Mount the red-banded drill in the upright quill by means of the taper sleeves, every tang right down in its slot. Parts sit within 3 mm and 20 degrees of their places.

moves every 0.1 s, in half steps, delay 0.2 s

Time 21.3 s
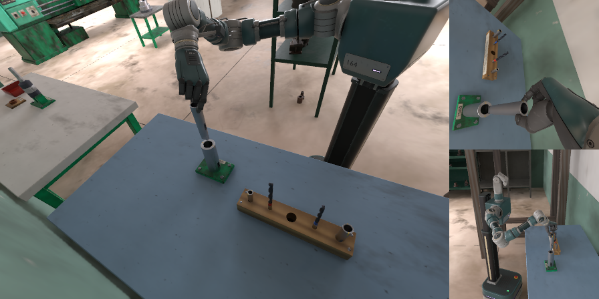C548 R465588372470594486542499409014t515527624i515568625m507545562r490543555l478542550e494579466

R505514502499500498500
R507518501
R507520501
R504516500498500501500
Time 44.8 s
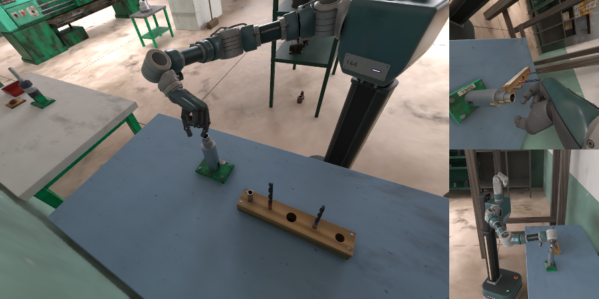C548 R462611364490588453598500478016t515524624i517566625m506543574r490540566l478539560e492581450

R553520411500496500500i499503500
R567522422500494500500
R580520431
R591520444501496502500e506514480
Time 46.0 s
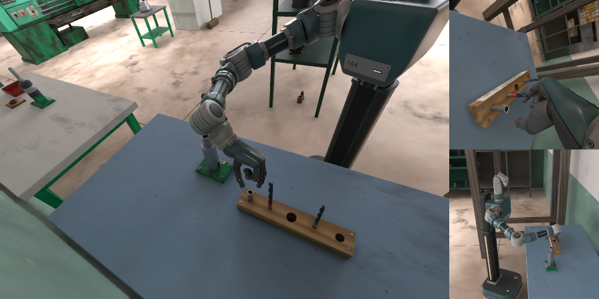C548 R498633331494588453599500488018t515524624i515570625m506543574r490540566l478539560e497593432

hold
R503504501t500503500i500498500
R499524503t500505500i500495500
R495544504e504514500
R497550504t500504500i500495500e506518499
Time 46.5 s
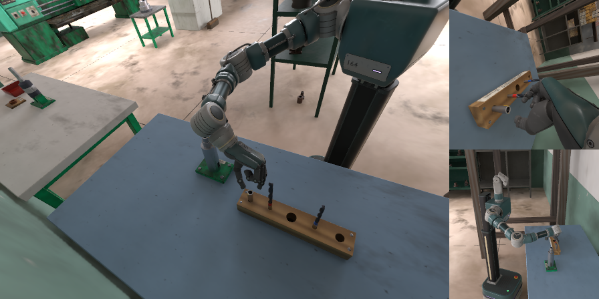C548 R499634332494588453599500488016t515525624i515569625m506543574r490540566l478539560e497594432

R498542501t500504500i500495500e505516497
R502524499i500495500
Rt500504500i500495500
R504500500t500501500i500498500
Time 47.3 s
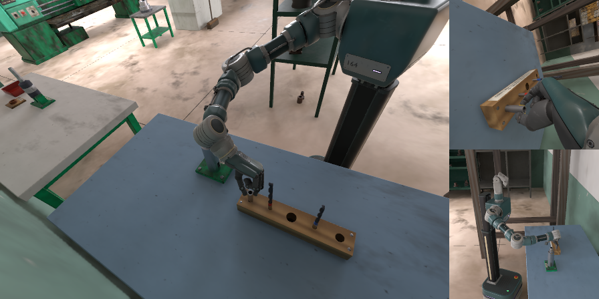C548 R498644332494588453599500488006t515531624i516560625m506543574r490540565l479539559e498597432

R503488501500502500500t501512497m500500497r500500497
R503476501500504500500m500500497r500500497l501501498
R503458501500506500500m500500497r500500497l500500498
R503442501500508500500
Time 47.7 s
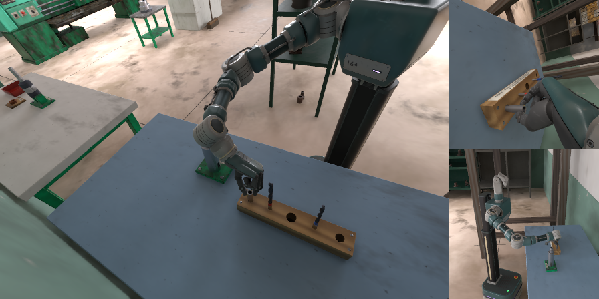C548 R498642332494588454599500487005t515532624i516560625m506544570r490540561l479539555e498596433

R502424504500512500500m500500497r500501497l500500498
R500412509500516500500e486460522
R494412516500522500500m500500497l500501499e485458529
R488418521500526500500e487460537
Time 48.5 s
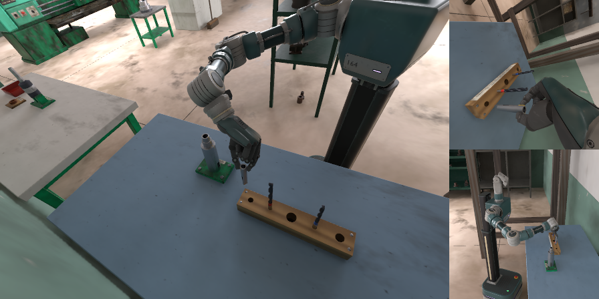C548 R493613338481588457592500460005t515532624i516560625m506544564r490541557l478540552e493582445

R474458539500536500500
R472460540500534500500
R472462540500534500500
R472462540500536500500
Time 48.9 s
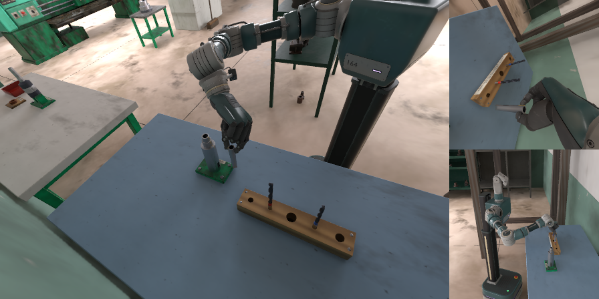C548 R486603347470588463578500437006t516532624i516560625m506546563r490542556l478541551e492578456

R472464540500536500500
R470468540500536500500e505478539
R469476541500536500500e507476543
R469482541500536500500
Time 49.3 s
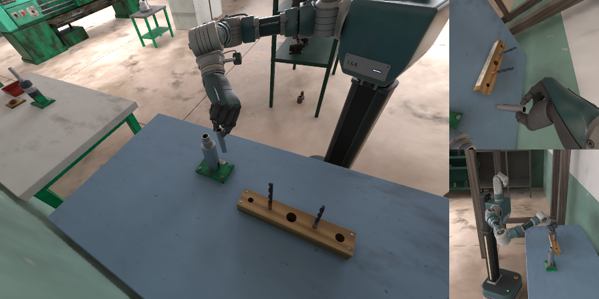C548 R479595356462588472559499419006t516532624i516560625m506546563r490542556l478541551e493573466

R469490541500534500500
R470496540500532500500
R472500535500528500500
R479502530500524500500
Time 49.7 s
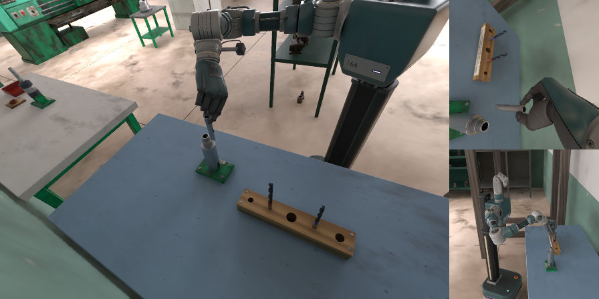C548 R471592365456588482536499407006t516532624i516560625m506546563r490542556l478541551e495570474

R485504520500516500500
R493502512500510500500
R498500505
hold
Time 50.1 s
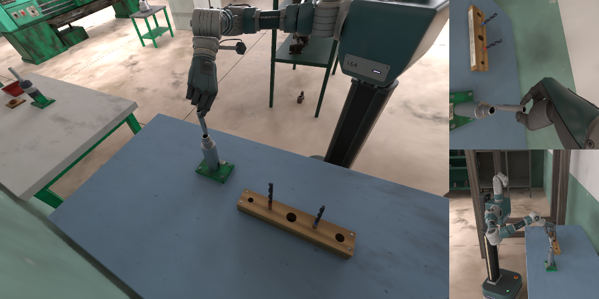C548 R466593371454588488521498402006t516532624i516560625m506546563r490542556l478541551e496570477

hold
hold
R502502499503500501500
R502508499503498501500
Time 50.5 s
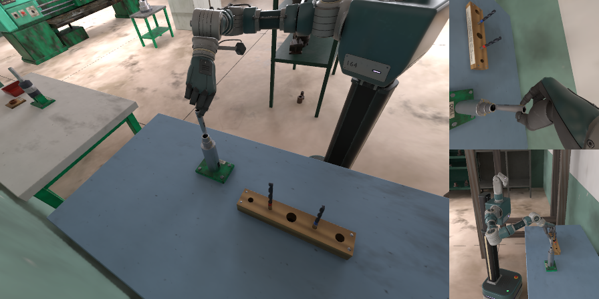C548 R466593372454588489520498402006t516532624i516560625m506546563r490542556l478541551e496570478

R502514499
R502516499500498500500
R502514499
R502510499
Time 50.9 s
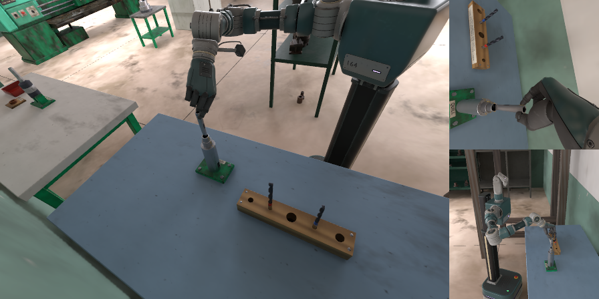C548 R466595372454588490521499402006t516532624i516560625m506546563r490542556l478541551e496571477

R504504500
R504500500
hold
hold
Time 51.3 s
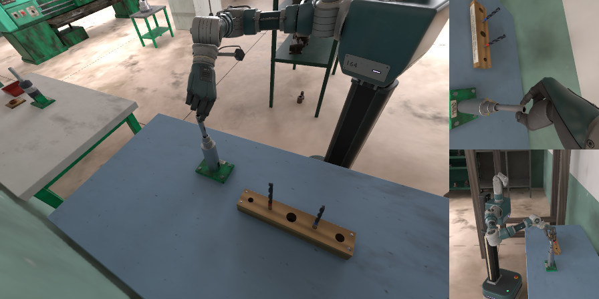C548 R466597372454588489521499402006t516532624i516560625m506546563r490542556l478541551e496572478

R504506498
R504512500501498502500
Rt500512496r500501500
hold
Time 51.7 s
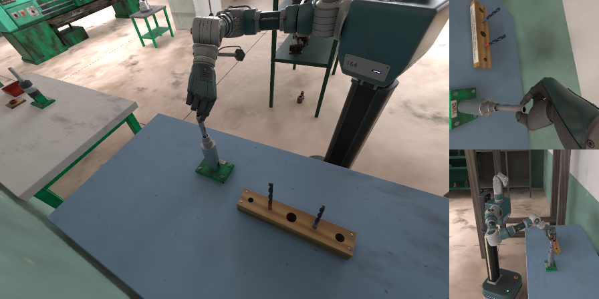C548 R466598372454588489522499402006t516532624i516560625m506546563r490542556l478541551e496573478

hold
R502504499
R502508499500502500500
hold
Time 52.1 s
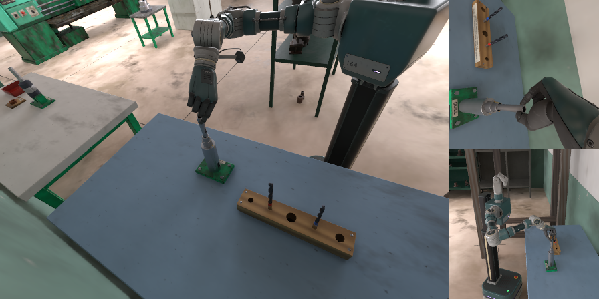C548 R466599372454588489522500403006t515533624i516560625m506546563r490543556l478541551e496573478

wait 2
Rt501506499i501494499
R504496500t501500500i500499500
R504476500t500499500i500501500
R504458503t500498500i500501500
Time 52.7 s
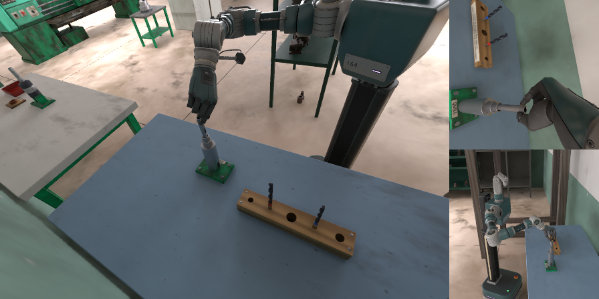C548 R465600372453588489521500402006t514533624i516561626m506546563r490543556l478541551e496573478

R501460517t500498500i500502500
R500480533t500497500i500503500m500500502r500499501l500499501
R498494528m500498506r500497503
R501498511t501498500m500499504r500498506l500499504
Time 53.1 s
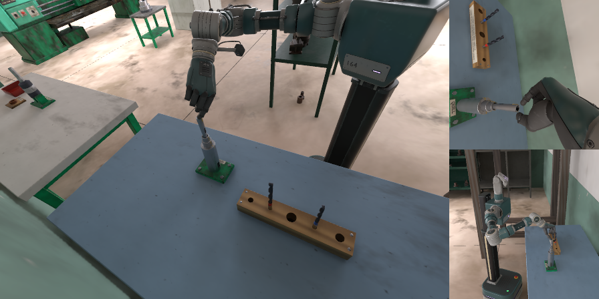C548 R465593374454588490521500402010t514530624i516563626m506546563r490543556l478541551e497571480

Ri499501500m500499506
Rm500500505r500500503l501499506
R502500499m500500505r500500502
R503506501m500500503r500500502l501499504
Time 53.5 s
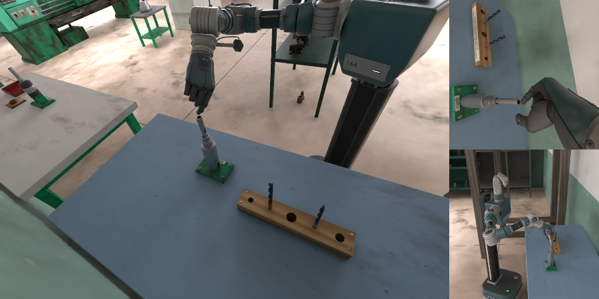C548 R465593377454588490521500402012t515528624i515566626m506544570r490540562l478540555e498571481

R503514501r500500502
R502520499m500500501r500500502
R502522499m500500501r500500502
R504524500e503500505
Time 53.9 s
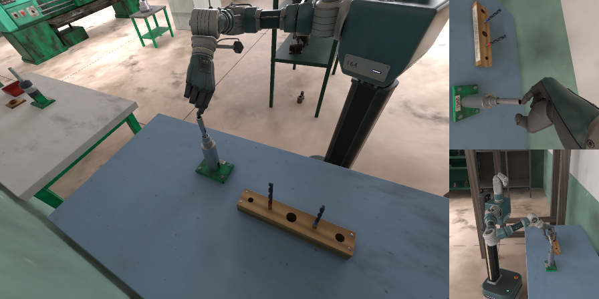C548 R465595377454588490521500402012t515528624i515566626m506544573r490540564l479539559e498572482

R506530504502500499500
R505544502
R503554501
R502558499504502498500
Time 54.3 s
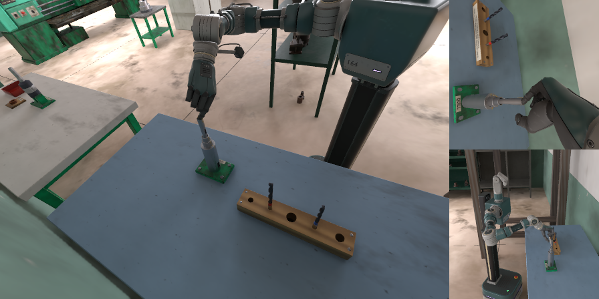C548 R465599377453588489521499402012t515528624i515567626m507543574r490540566l479539560e498573483

R501556502
R501552502i501499499
R501546502
R501542502
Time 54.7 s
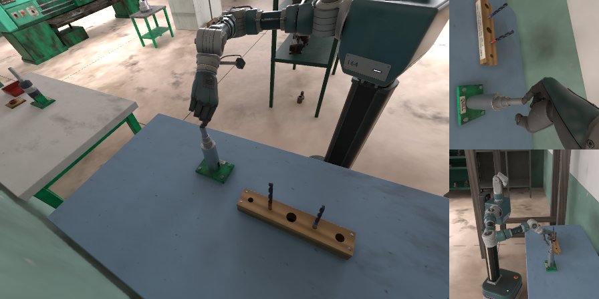C548 R465608377454588489521499402013t515528624i515567626m507544574r490540566l479539560e499575484

R503540501
R504530503
R502524504i500500501
Ri501500501
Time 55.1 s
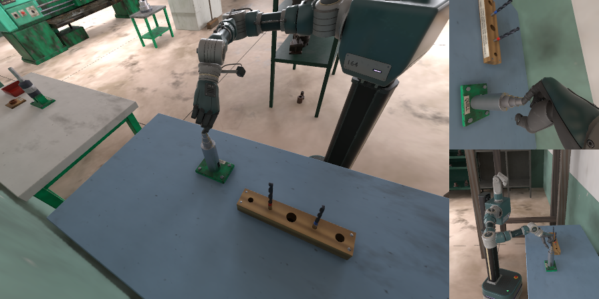C548 R465613377453588488521498402012t515528624i515566624m507544574r490540566l479539560e499577484

Ri501500501
Ri501500501
hold
Ri501500501
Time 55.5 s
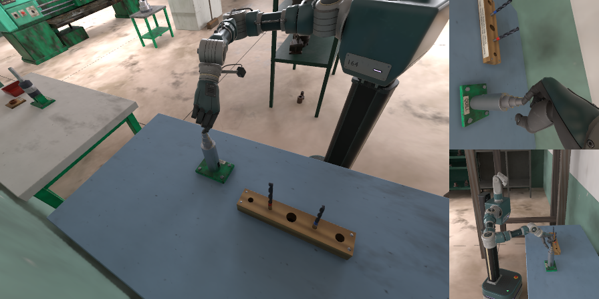C548 R465613377453588488521497402012t515528624i515566625m507544574r490540566l479539560e499577485

hold
Ri501501501
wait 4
Ri501502501
hold
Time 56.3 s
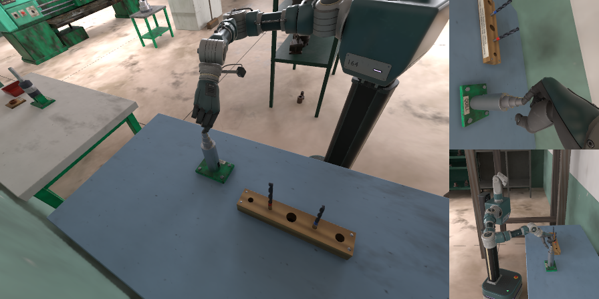C548 R465612377453588488521497402012t515528624i515566626m507544574r490540566l479539560e499577485

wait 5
R503502501
R504480498507502497500
R508464489506504493500
R517458483502506490500
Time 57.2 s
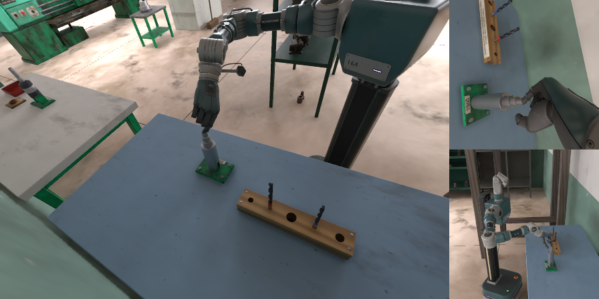C548 R465611377455589490520499402013t515528624i516568626m507544574r490540566l479539560e499576484

R515472489501506493500i499499499
hold
R503498501
hold
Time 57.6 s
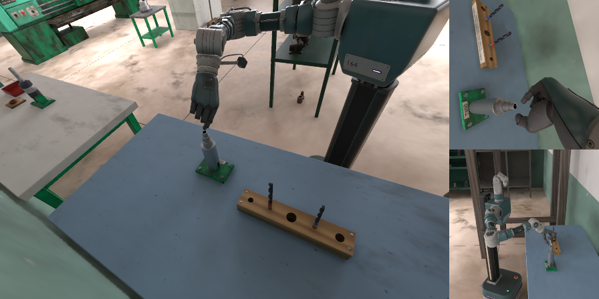C548 R467606375459591493516499401013t515528624i515567626m507544574r490540566l479539560e497575481

hold
Rt500495501i500506501m499500504
Rt500484502i501518502m499505522
Rt500471501i504529501m498528544
Rt500468498i508530498m498551543
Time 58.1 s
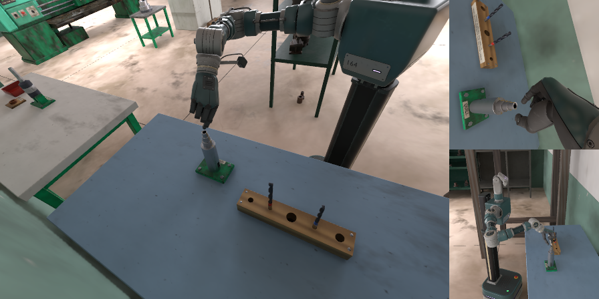C548 R467606375459591493516499401017t515525625i515570626m506543578r490540566l479539560e497575481

Rt500476497i506520497m501554525
Ri504509497m503535505
Ri502503499m502515499
hold
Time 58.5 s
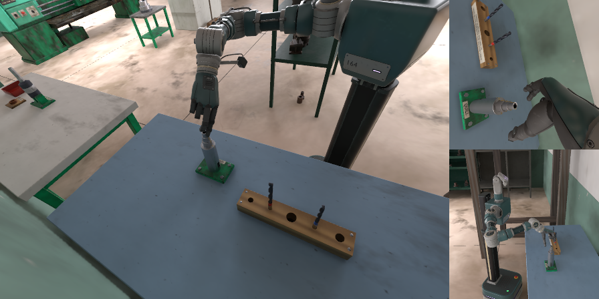C548 R467606375459591493516499401096t515490624i522603625m505597626r490540566l479539560e497575481

Rm500502500
hold
hold
hold
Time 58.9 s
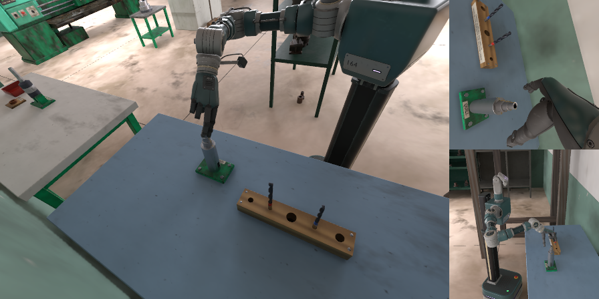C548 R467606375459591493516499401096t515488623i524605625m506606625r490540566l479539560e497575481

hold
R519500480500502496500t500510502i500495501m500495501
R538502458500506491500t500515502i500490501m500489501
R554504437500510487500t500515501i500490500m500488500e483494449
R564506428501512484500t500511500i500493499m500489500e482496438
R568504424500512482500t500510500i500492499m500489500
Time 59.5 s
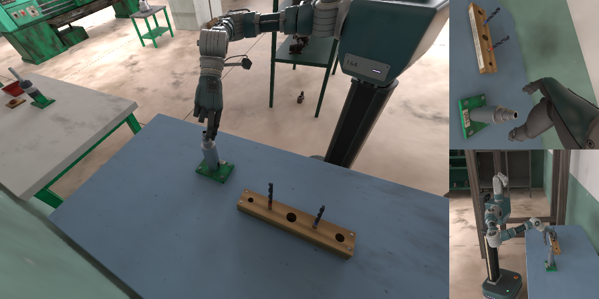C548 R473607367464593494512498401078t515502625i523594626m506596626r490540566l479539560e495574474

R568506424502512481500t500512500i500490500m500488500
R566506425502512481500t500513500i500489500m500488500
R566506425500512482500t500510500i500489500m500488500
R566506425500512482500t500498500i500496500m500499500
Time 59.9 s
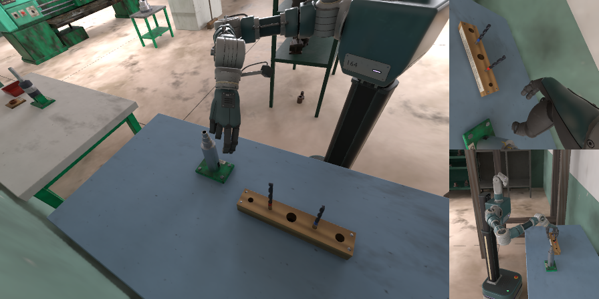C548 R488608351477597498503499400051t515516625i523582626m506581626r490540566l479539560e492575456

R568506424500512482500t501510498i500494499m500493498r500500499l500500499e503500417
R566506425500512482500t500501500i500497500m500496500r500500501l500501500
R565504427499512485500t500502500i500498500m500498500r500500501
R556506441500510487500t501518495i499489498m500491497r500500498l500500499
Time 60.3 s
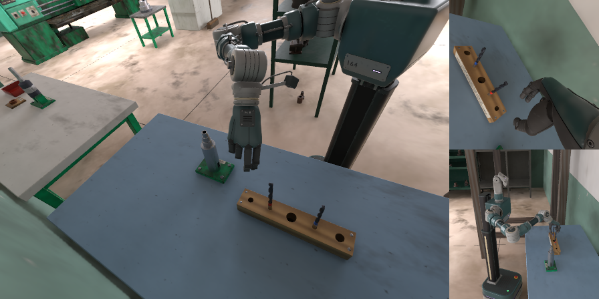C548 R502610334490600500494499400036t515523624i523574625m506573625r490540566l479539559e492575439

R543504455499508489500t499500500i500498500m500499500r500500499l500499500
R524502476499504494500t500495501
Ri501504501r500500501
hold
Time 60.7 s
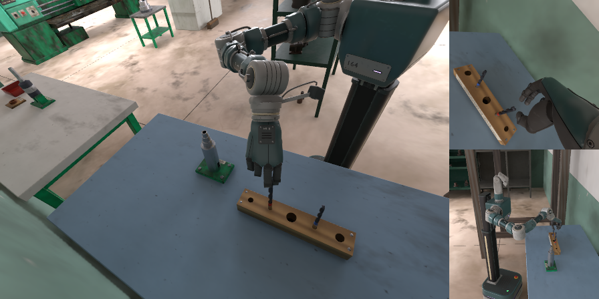C548 R511611324498600500488500401030t515526624i523571625m506571625r490540565l478539559e495577428

R503498501500500500500t500499500
R504502498t500504500i500497500m500497500
R504524494t500506500i500495500m500495500l501501500
R504550494i500495500m500495500
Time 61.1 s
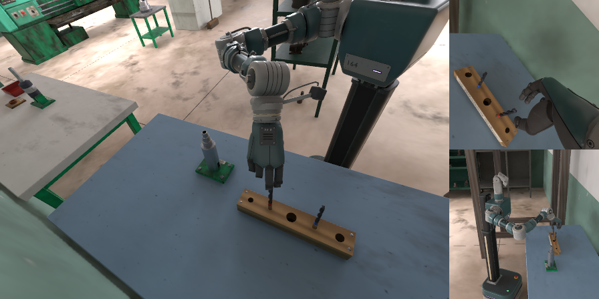C548 R511611324498600500488500401034t515523624i524571625m506571625r490540566l478538559e495577428

R503568496t500505500i500495500m500495500
R504574498t500504500i500495500m500495500e504536505
R502578499t500504500i500495500m500495500e504532505
R502574499t500504500i500495500m500495500
